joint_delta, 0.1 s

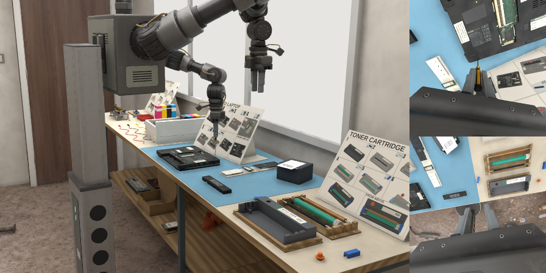R joints 128 40 -124 123 -69 20 -12, 448 -291 1242, 0 0 -100, -1 -100 0, 30. L joints 74 22 -97 73 -73 -10 106, 560 200 954, 0 0 -100, 57 82 0, 14. Torso joints 931. Base. Camera -498 -1609 1457, 47 85 -24, 88 -48 0

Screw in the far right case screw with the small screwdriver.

R499499500498500501498500 L522492447511530522216486 B500500500
